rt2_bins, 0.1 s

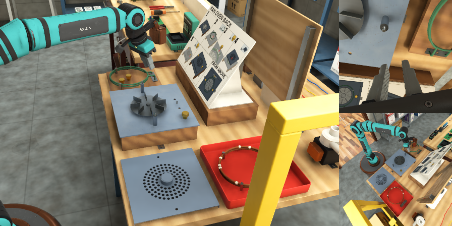R 787 -39 1028, 33 -6 -94, 3 100 -5, 23. Camera 26 -944 1649, 57 58 -59, 73 -68 3

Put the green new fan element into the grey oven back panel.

0 129 142 113 130 127 127 202
